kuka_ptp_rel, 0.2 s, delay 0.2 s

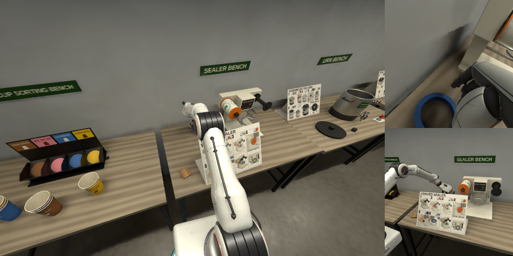R joints 0 58 63 -62 51 99, 877 -104 69, 27 7 -96, 27 -96 0, 97, tips 21 -14 176, 21 147 177, 9 62 106, -14 57 94, -31 55 85. Torso joints 556. Base. Camera 25 139 829, 72 -16 -67, -21 -98 0

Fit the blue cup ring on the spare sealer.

; hold
